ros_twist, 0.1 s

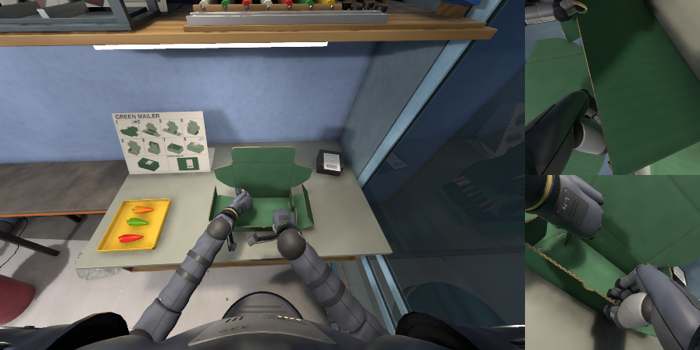R 401 -57 67, 11 0 -99, 99 2 11, 0, tips 15 41 124, 22 53 125, 3 53 125, -12 52 121, -27 51 109. L 530 96 69, 79 32 -52, -39 92 -3, 0, tips 15 -40 123, 21 -52 125, 4 -52 125, -12 -47 122, -27 -49 109. Base. Head 0 50. Camera 125 -2 704, 64 0 -77, 0 -100 0

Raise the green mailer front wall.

right_twist: {linear: {x: 0.050, y: 0.007, z: 0.001}, angular: {x: -0.01, y: 0.48, z: 0.02}}
right_gripper: {position: 0.000}
right_thumb: {thumb_x: 0.000, thumb_y: 0.000, thumb_z: 0.000}
right_index: {index_x: 0.000, index_y: 0.000, index_z: 0.000}
right_middle: {middle_x: 0.000, middle_y: 0.000, middle_z: 0.000}
right_ring: {ring_x: 0.000, ring_y: 0.000, ring_z: 0.000}
right_little: {little_x: 0.000, little_y: 0.000, little_z: 0.000}
left_twist: {linear: {x: 0.000, y: 0.000, z: 0.000}, angular: {x: 0.00, y: 0.00, z: 0.00}}
left_gripper: {position: 0.000}
left_thumb: {thumb_x: 0.000, thumb_y: 0.000, thumb_z: 0.000}
left_index: {index_x: 0.000, index_y: 0.000, index_z: 0.000}
left_middle: {middle_x: 0.000, middle_y: 0.000, middle_z: 0.000}
left_ring: {ring_x: 0.000, ring_y: 0.000, ring_z: 0.000}
left_little: {little_x: 0.000, little_y: 0.000, little_z: 0.000}
cmd_vel: {linear: {x: 0.000, y: 0.000}, angular: {z: 0.00}}
head: {pan: 0.00, tilt: 0.00}
